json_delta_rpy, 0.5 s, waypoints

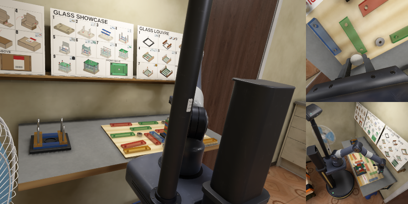R 535 -352 62, 1 -1 -100, 29 96 0, 36. Base. Camera -428 488 463, 80 -54 -26, -52 -84 14

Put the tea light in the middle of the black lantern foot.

{"arm": {"position": {"x": -17.1, "y": 191.7, "z": 44.2}, "rotation": {"roll": 0.1, "pitch": 0.0, "yaw": -8.3}, "grip": 0.25}, "base": {"forward": 0.1, "left": 0.0, "turn_left": 0.0}}
